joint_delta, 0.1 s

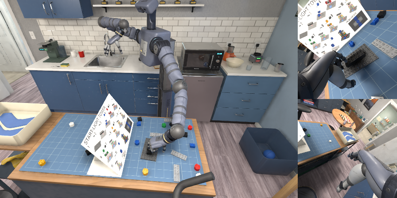R joints 112 16 -79 126 82 -104 107, 373 10 447, 0 0 -100, 100 0 0, 96, tips 15 -12 123, 21 106 124, 4 106 125, -13 107 122, -28 104 102. L joints 0 58 19 39 94 -78 -97, 334 681 59, 0 0 -100, -80 60 0, 45, tips 15 -6 124, 15 -88 125, 6 -44 74, -10 -40 66, -22 -39 60. Torso joints 905. Base. Camera 600 1169 819, -33 -75 -57, -91 41 -1

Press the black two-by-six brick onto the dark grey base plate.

R499498499497499500499500 L573490462412480501445499t500501500i500500500m500500500r500500500l500500500 B500500500
